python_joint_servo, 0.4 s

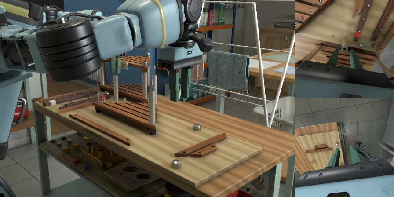R joints 126 74 -93 100 -83 101 92, 440 -456 269, 0 0 -100, -91 -41 0, 31. L joints 114 52 -99 88 93 -85 55, 535 343 163, 0 0 -100, -32 95 0, 33. Torso joints 463. Base. Camera 41 -1185 510, 38 88 -29, 92 -40 0
right.servo_j([2.192, 1.295, -1.631, 1.749, -1.452, 1.766, 1.614])
right.gripper.move(0.031)
left.servo_j([1.987, 0.912, -1.721, 1.544, 1.620, -1.488, 0.954])
left.gripper.move(0.033)
torso.move(0.463)
base.move(0.000, 0.000, 0.000)

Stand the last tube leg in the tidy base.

right.servo_j([2.198, 1.296, -1.628, 1.750, -1.451, 1.771, 1.615])
left.servo_j([1.938, 0.901, -1.772, 1.533, 1.591, -1.393, 0.957])
torso.move(0.462)
